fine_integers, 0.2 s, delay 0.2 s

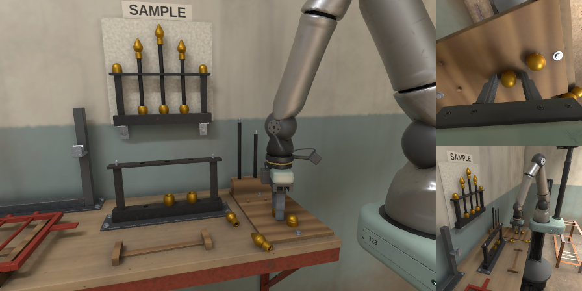R 273 -195 16, 0 0 -100, 25 97 0, 42. Base. Camera 550 364 312, -21 -96 -19, -98 21 -1
27261,-19469,1589,4020,31119,55,4186,0,0,0

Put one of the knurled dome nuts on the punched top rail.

27246,-19485,1588,4029,31167,104,0,-5,1,-1
